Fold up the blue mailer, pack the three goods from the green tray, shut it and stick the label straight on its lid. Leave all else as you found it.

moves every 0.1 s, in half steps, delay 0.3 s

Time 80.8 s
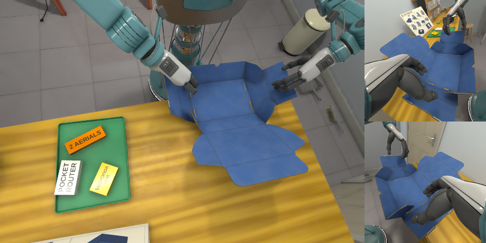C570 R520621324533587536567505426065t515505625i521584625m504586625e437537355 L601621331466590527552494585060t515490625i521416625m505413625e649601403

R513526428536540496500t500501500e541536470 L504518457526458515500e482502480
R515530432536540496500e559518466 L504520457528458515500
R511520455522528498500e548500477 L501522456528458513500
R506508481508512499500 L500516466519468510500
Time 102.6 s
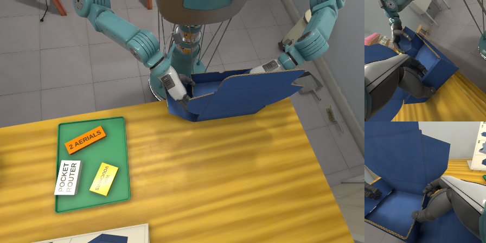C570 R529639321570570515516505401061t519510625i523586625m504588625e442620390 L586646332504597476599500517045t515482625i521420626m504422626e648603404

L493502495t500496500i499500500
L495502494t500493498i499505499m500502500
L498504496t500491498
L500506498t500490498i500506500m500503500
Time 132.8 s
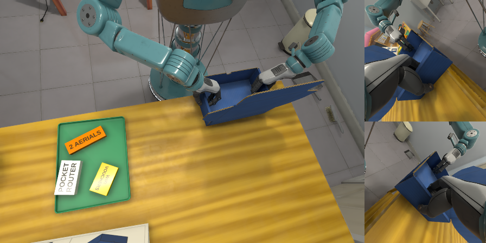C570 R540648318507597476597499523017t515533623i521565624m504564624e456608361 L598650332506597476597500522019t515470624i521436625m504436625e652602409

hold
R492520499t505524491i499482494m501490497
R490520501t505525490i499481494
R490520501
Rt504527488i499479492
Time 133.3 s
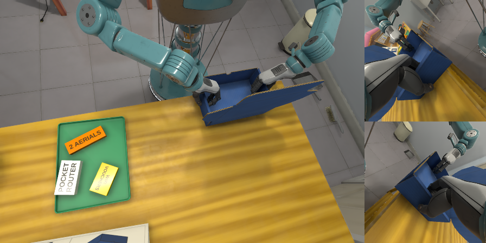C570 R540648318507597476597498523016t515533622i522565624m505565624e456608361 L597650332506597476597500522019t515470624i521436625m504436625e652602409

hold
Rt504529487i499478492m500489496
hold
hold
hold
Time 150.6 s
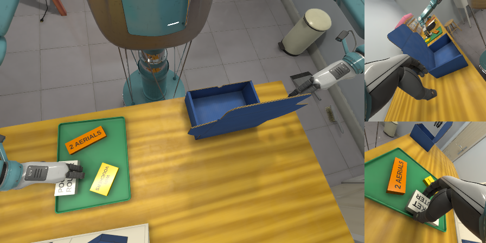C570 R433651258502600500600498498051t514509624i521574625m504576625e397596323 L613622317486599491583517553051t515487624i521420625m504420626e625579399

R500476500
hold
hold
hold
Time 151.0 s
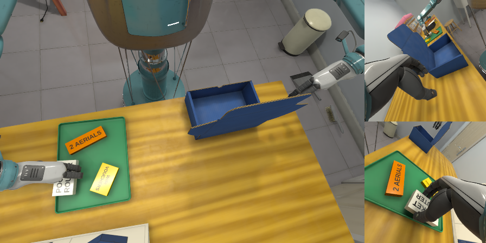C570 R434647258503600500600497498050t515510625i521575625m504576625e395595323 L613622317486599491583517553051t515487624i521420625m504420626e625579399

R500450500
R506402501
R528394519
R554420539500498500500e477482506
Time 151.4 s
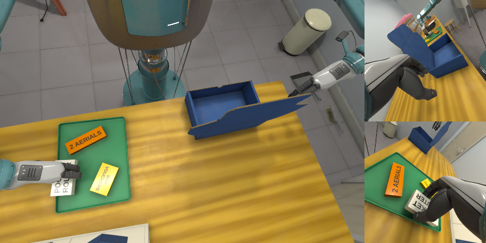C570 R434645258503600501600497498050t515510625i521575625m504576625e395594323 L613622317486599491583517553051t515487624i521420625m504420626e625579399

R578456554500496500500
R593484563500494500500
R600500568
R602502568502496498500
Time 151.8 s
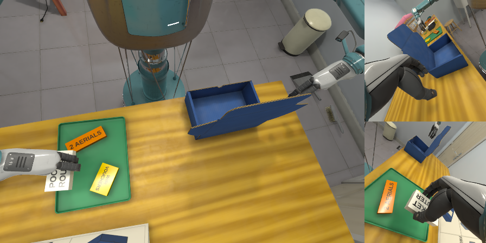C570 R441625263502600499600498498050t515510625i521575625m504576625e390589324 L613622317486599491583517553051t515487624i521420625m504420626e625579399

R602502570502494498500
R600502570500494498500
R600502568500496500500
R599502566500496500500
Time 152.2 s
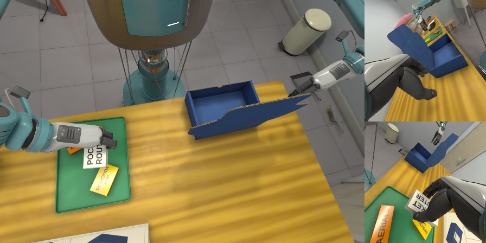C570 R462625277502600500600498502050t515510625i521575625m504576625e391593325 L613622317486599491583517553051t515487624i521420625m504420626e625579399

R603500564500494498500
R605500559
R608502551500496500500
R611502543500494500500
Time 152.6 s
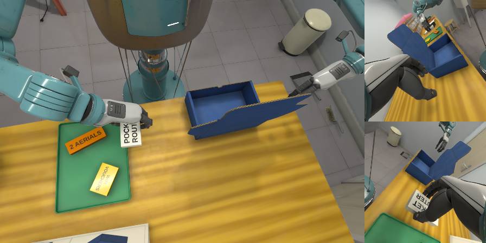C570 R484625291502600500600498505050t515510625i521575625m504576625e399598323 L613622317486599491583517553051t515487624i521420625m504420626e625579399

R616502534
R618500530500496498500
R618500530500496498500
R616500530500494498500
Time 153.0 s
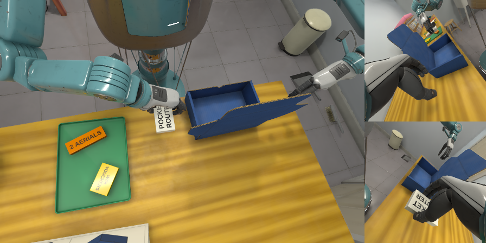C570 R507626302502600500600498509050t515510625i521575625m504576625e416603318 L613622317486599491583517553051t515487624i521420625m504420626e625579399

R616502528
R618502528
R618502530e599464504
R616504530e590440495
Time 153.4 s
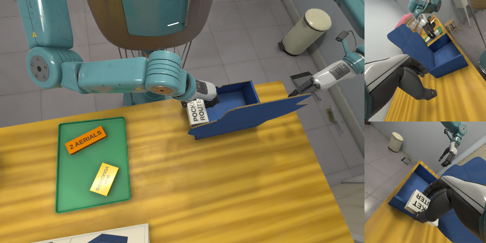C570 R532626308503600501599497512050t515510625i521575625m504576625e439603316 L613622317486599491583517553051t515487624i521420625m504420626e625579399

R603520525e580436496
R586536519500500500500e569450507
R549528509e543474508
R518510502500500498500e512492503
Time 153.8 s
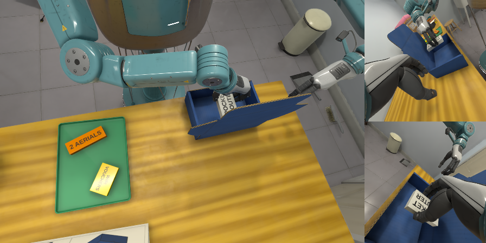C570 R557627314502600500599498513050t515510625i521575625m504576625e460595316 L613622317486599491583517553051t515487624i521420625m504420626e625579399

hold
hold
R500530498e496500498
R500560500e500500500
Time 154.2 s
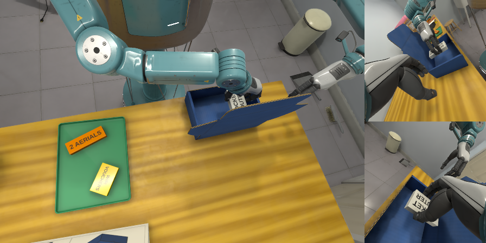C570 R566632316502600500599498513050t515510625i521575625m504576625e470588317 L613622317486599491583517553051t515487624i521420625m504420626e625579399

R500574498e503506506
R502570500e505516514
R500550502
R500530500
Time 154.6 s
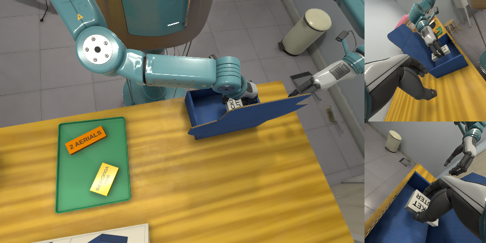C570 R566640316502600500599498513050t515510625i521575625m504576625e470588317 L613622317486599491583517553051t515487624i521420625m504420626e625579399

R500520500
R500518500t501512499i500494499m500496499
Rt500504500i500498500m500499500
Rt500499500i500501500m500501500
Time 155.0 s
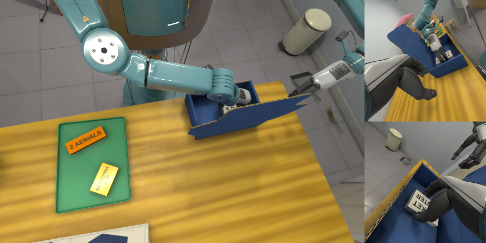C570 R566649316503600501599497513050t515510625i521575625m504576625e471591320 L613622317486599491583517553051t515487624i521420625m504420626e625579399

Rt500499500i500501500m500501500
R500500500t500498500i500502500m500502500
Rt500498500i500502500m500502500
Rt500495500i500507500m500507500
Rt500494500i500511500m500509500
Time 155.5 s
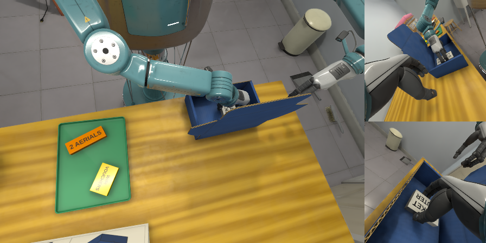C570 R566651316503600500599497513055t515508625i521577626m504578626e471592320 L613622317486599491583517553051t515487624i521420625m504420626e625579399

Rt500498500
Rt500501500
hold
hold
hold
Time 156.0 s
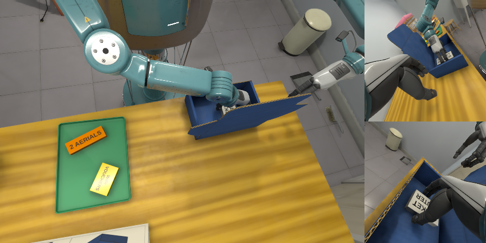C570 R566651316503600500599497513069t515503625i521587626m504587626e471592320 L613622317486599491583517553051t515487624i521420625m504420626e625579399

hold
hold
Rt500501500
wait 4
R502500500
hold
hold
hold
R500466500
R498430500t500502500i500498500m500497500
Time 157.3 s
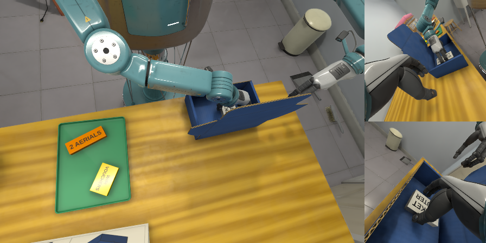C570 R566651316503600500599497513068t515505625i521588626m504588626e471592321 L613622317486599491583517553051t515487624i521420625m504420626e625579399

R496400498t500504500i500496500m500495500e486446465
R483392496m500495500e477430456
R446414487t500504500i500496500m500495500e444444449
R407448479500502500500t500503500i500496500e406472451
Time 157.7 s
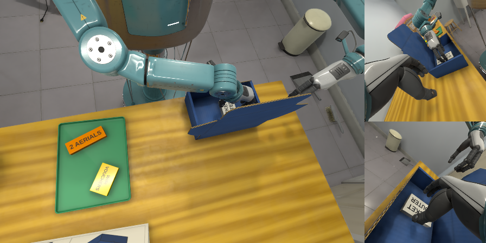C570 R566642316503600500599497513066t515506625i521587626m504586626e470590318 L613622317486599491583517553051t515487624i521420625m504420626e625579399

R385478474502506500500t500504500i500496500e385494460
R378496472502510500500t500501500i500499500e378508472
R377504473502522502500t501505499i500497499m500498499e374518487
R377504473500532502500t500500499i500499500m500499500
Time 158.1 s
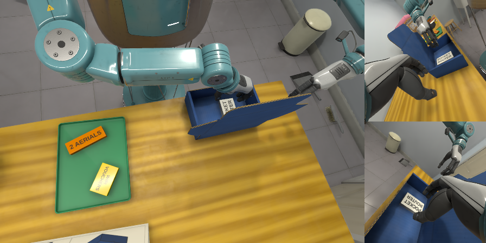C570 R553626313503600500599497512056t515510625i521582626m504581626e459579308 L613622317486599491583517553051t515487624i521420625m504420626e625579399

R375506473500538502500t500505500i500496500m500498500
R376506471500540502500t500499500i500501500m500501500
R378504470502542500500
R378502472502542500500
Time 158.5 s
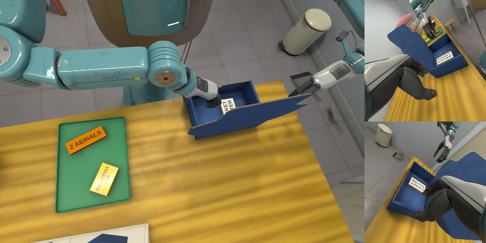C570 R527626308503600499600497494051t515513624i521580625m504579625e432581305 L613622317486599490583517553051t515487624i521420625m504420626e625579399

R378504470500540502500
R378504468500540502500
R380504464500540502500e401476555
R382504464500540502500e410470560
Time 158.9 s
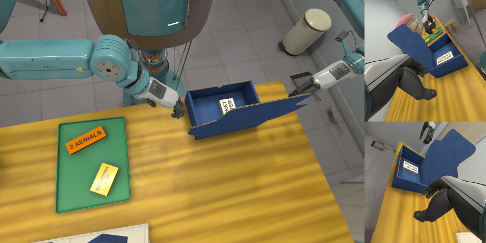C570 R501626302503600499593496464052t515513624i521580625m504580625e406582311 L613622317486599491583517553051t515487624i521420625m504420626e625579399

R381502462500540502500e418470565
R381502462500540500500e427468568
R381504462500540500500
R383508462500538502500
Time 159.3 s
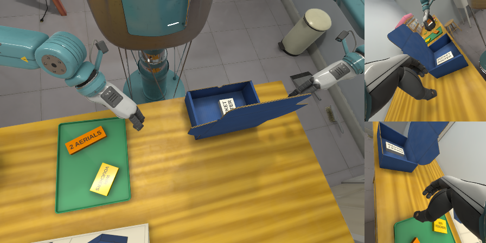C570 R475627294502600498579497438053t515513624i521580625m504580625e385578323 L613622317486599490583517553051t515487624i521420625m504420626e625579399

R394522465500532502500
R410536469500522500500
R446528482500512500500
hold
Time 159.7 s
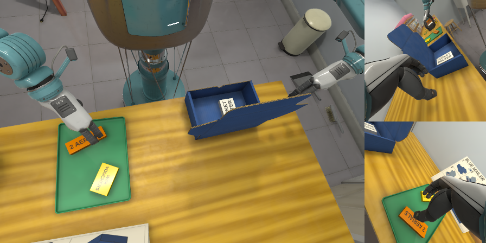C570 R450629286502600498558497419053t515513624i521580625m504580625e371571337 L613622317486599491583517553051t515487624i521420625m504420626e625579399

hold
R502500502
hold
hold
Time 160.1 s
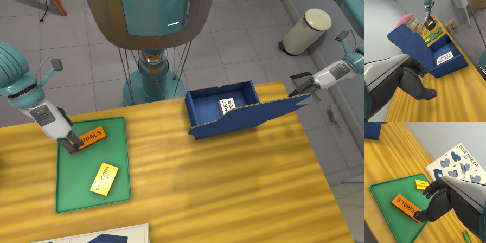C570 R441633283502600498552497415053t515513624i521580625m504580625e367569343 L613622317486599491583517553051t515487624i521420625m504420626e625579399

R504524500
R506548501
R506560501
R504558502
R502550502
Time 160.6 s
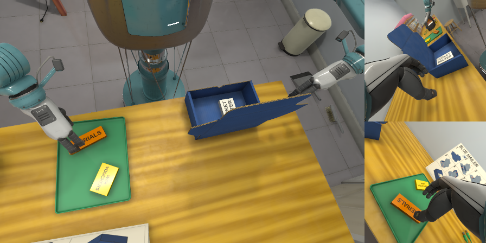C570 R441635283501600498552497415053t515513624i521580625m504580625e368569343 L613622317486599491583517553051t515487624i521420625m504420626e625579399

R500540500
R500536500
R500532500
R500520500
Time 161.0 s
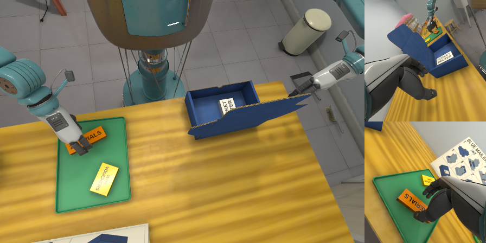C570 R442647283501600498552497415053t515513624i521580625m504580625e370574341 L613622317486599491583517553051t515487624i521420625m504420626e625579399

hold
hold
Rt500503500i500497500m500497500
Rt500505500i500495500m500495500
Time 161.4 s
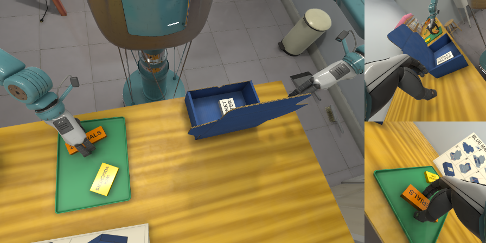C570 R442653283502600498552497415053t515513624i521580625m504580625e371577340 L613622317486599491583517553051t515487624i521420625m504420626e625579399

hold
Rt500505500i500495500m500495500
Rt500505500i500495500m500495500
Rm500495500
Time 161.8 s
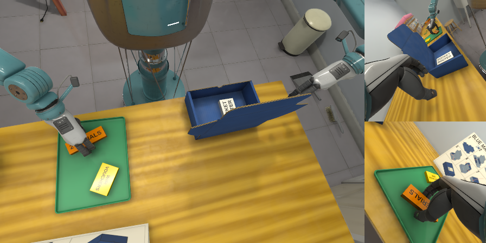C570 R442653284501600498552498415047t515515624i521577625m504577625e371577340 L613622317486599491583517553051t515487624i521420625m504420626e625579399

Rt500504500i500496500m500495500
Rt500504500i500496500m500495500
Rt500500501i500496500m500501500
Rt500502500i500499500m500500499
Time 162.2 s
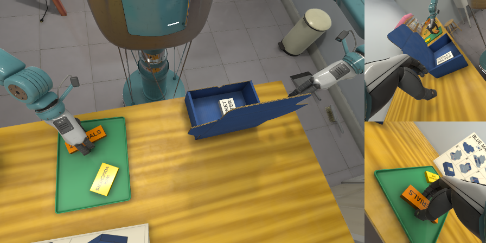C570 R442653284501600498552498415039t515517624i521572625m504571625e371577340 L613622317486599491583517553051t515487624i521420625m504420626e625579399

Rt501507499i500498499m500498499
Rt501511498i500496499m500496499
Rt501512498i500494498
Ri500493499m500496499
hold
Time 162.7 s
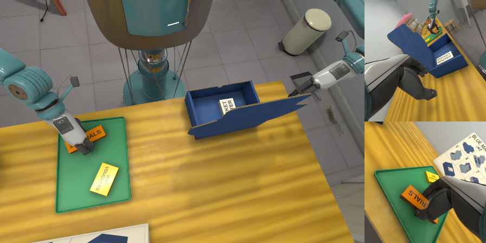C570 R442653283501600498552498415037t515518624i521570625m504570625e371577340 L613622317486599491583517553051t515487624i521420625m504420626e625579399

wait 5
R500484500
R502464500500498500500
R514430503500494500500
R529410507500486500500
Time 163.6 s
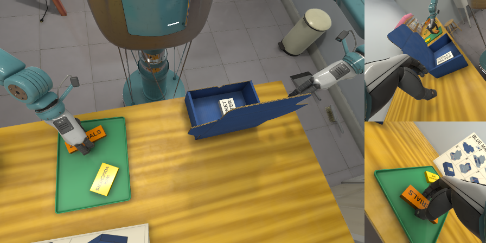C570 R442653283501600498552498415036t515519624i521569625m504569625e371577340 L613622317486599491583517553051t515487624i521420625m504420626e625579399

R558414516500472500500e506474479
R583432524500458500500
R599446526500450500500
R605458527500450500500
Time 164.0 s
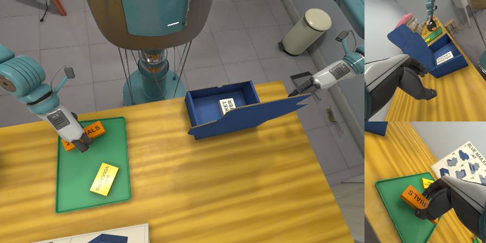C570 R445640284501600498556497417036t515519624i521569625m504569625e370573341 L613622317486599491583517553051t515487624i521420625m504420626e625579399

R608472529500450500500
R610484531502450500500
R612492531502450498500
R614498528500452498500
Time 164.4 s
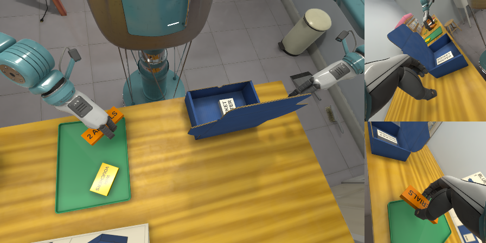C570 R464628289502600498580497440036t515519624i521569625m504569625e376573330 L613622317486599491583517553051t515487624i521420625m504420626e625579399

R614502528500452500500e596512440
R614502528500450500500e603506445
R613500526500450498500
R613502524500454498500
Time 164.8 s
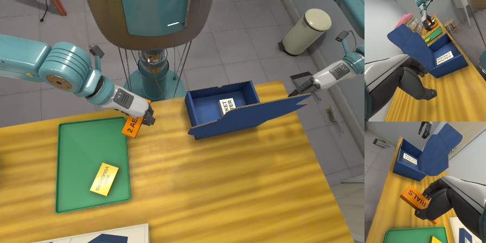C570 R488626296502600499596497473036t515519624i521569625m504569625e393577317 L613622317486599491583517553051t515487624i521420625m504420626e625579399

R613502524500472500500
R613502524
R613502524
R611506525e607500501
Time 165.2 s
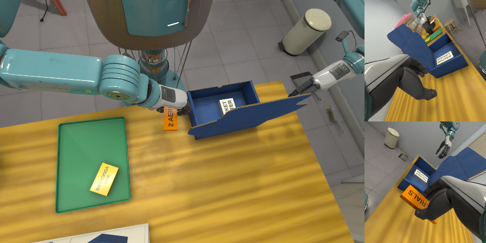C570 R512626301502600501600498508036t515519624i521569625m504569625e416579306 L613622317486599491583517553051t515487624i521420625m504420626e625579399

R601522522498500498500e598504510
R584534517
R549528509
R516512502
